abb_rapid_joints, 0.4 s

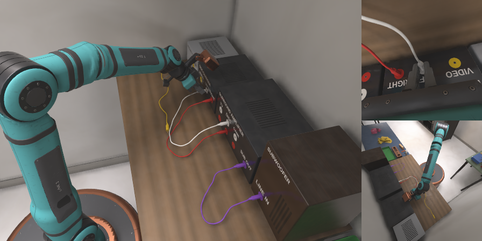R joints -55 3 114 -41 38 69, 533 517 839, 61 15 -78, -24 97 0, 12. Camera 435 -369 1580, 1 69 -72, 100 -2 0
MoveAbsJ [-55.1,3.4,114.4,-41.5,38.4,68.7], vmax, fine, tool0;
g_MoveTo 11.6;

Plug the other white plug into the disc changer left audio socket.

MoveAbsJ [-54.2,4.3,113.4,-41.2,37.9,67.8], vmax, fine, tool0;
g_MoveTo 0.0;
